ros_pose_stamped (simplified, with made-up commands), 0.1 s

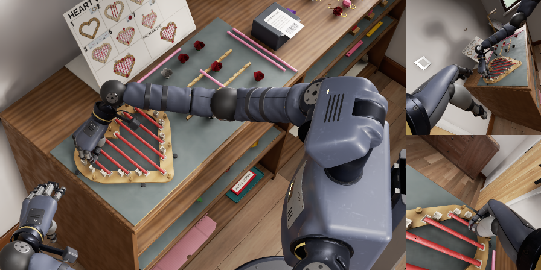R 658 -222 34, 0 1 -100, 57 82 1, 0, tips 14 43 124, 17 53 125, 6 44 71, -10 40 63, -21 39 57. L 659 71 248, -2 -41 -91, -5 91 -40, 96, tips 15 12 123, 21 -106 124, 4 -106 125, -13 -107 122, -28 -104 102. Camera 296 711 1621, 3 -56 -83, -99 -14 5
right_pose: {position: {x: 0.6577, y: -0.2217, z: 0.0344}, orientation: {x: 0.298, y: 0.955, z: 0.004, w: 0.000}}
right_gripper: {position: 0.0000}
right_thumb: {thumb_x: 0.0143, thumb_y: 0.0428, thumb_z: 0.1244}
right_index: {index_x: 0.0170, index_y: 0.0528, index_z: 0.1254}
right_middle: {middle_x: 0.0061, middle_y: 0.0436, middle_z: 0.0706}
right_ring: {ring_x: -0.0099, ring_y: 0.0400, ring_z: 0.0628}
right_little: {little_x: -0.0209, little_y: 0.0392, little_z: 0.0568}
left_pose: {position: {x: 0.6591, y: 0.0707, z: 0.2482}, orientation: {x: 0.020, y: -0.978, z: 0.207, w: 0.016}}
left_gripper: {position: 0.0960}
left_thumb: {thumb_x: 0.0151, thumb_y: 0.0120, thumb_z: 0.1231}
left_index: {index_x: 0.0211, index_y: -0.1057, index_z: 0.1242}
left_middle: {middle_x: 0.0040, middle_y: -0.1062, middle_z: 0.1253}
left_ring: {ring_x: -0.0125, ring_y: -0.1069, ring_z: 0.1215}
left_little: {little_x: -0.0281, little_y: -0.1044, little_z: 0.1022}

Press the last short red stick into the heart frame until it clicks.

right_pose: {position: {x: 0.6577, y: -0.2218, z: 0.0232}, orientation: {x: 0.297, y: 0.955, z: 0.002, w: -0.001}}
right_thumb: {thumb_x: 0.0154, thumb_y: 0.0501, thumb_z: 0.1220}
right_index: {index_x: 0.0177, index_y: 0.0461, index_z: 0.1230}
right_middle: {middle_x: 0.0061, middle_y: 0.0436, middle_z: 0.0696}
right_ring: {ring_x: -0.0099, ring_y: 0.0411, ring_z: 0.0614}
right_little: {little_x: -0.0209, little_y: 0.0402, little_z: 0.0556}
left_pose: {position: {x: 0.6605, y: 0.0704, z: 0.2472}, orientation: {x: 0.021, y: -0.978, z: 0.207, w: 0.017}}
